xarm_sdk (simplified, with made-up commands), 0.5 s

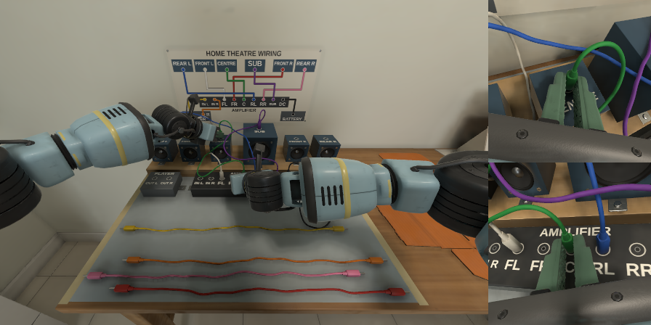R 654 -1 58, 82 20 -53, 23 -97 -1, 11. L 797 93 132, 71 -45 -54, -53 -85 1, 11. Base. Head 0 37. Camera 227 0 429, 80 0 -60, 0 -100 0
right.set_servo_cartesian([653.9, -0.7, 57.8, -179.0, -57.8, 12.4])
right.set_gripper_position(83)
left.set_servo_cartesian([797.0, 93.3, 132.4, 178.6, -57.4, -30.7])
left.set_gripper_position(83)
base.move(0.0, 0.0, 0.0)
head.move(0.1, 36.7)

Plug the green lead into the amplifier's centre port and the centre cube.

right.set_servo_cartesian([654.4, -0.5, 52.3, -179.2, -56.3, 12.7])
right.set_gripper_position(0)
left.set_servo_cartesian([797.3, 92.9, 125.4, 178.2, -55.9, -30.5])
left.set_gripper_position(0)
